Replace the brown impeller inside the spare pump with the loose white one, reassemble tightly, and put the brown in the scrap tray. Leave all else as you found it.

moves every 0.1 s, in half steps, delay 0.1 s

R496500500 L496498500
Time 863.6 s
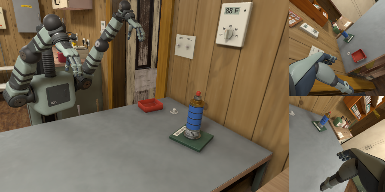C522 R430552437500600500576500435081t513490603i518589604m503590605r489590602e364546483 L487529544499600500423499564081t513510603i518411604m503411605r489410602e430543577

hold
L496500500
Re499494498 Le494490511
Le489484515
Re494484496 Le489480515
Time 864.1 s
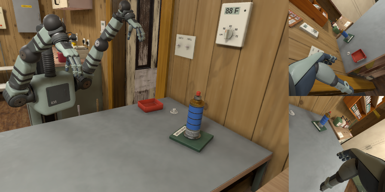C522 R430552436500600500576500435081t513490603i518589604m503590605r489590602e363544483 L487529544499600500423499564081t513510603i518411604m503411605r489410602e429541578

Re491482495 Le489480515
Re491478493 L497500499e487476516
R497502499e489474489 Le485472515
Re486472486 Le484468513
Re484470483 Le483466511
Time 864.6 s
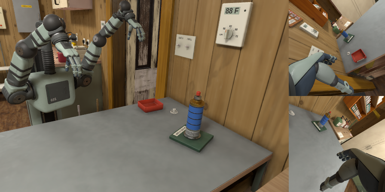C522 R430552436500600500576500435081t513490603i518589604m503590605r489590602e359538481 L487529544499600500423499564081t513510603i518411604m503411605r489410602e424534583

Re481468480 L497498499e490468506
Re478464474 Le497468503
Re477464471 Le500466500
Re476464469 L497500499e498464494
R496500502e476464469 Le493460488
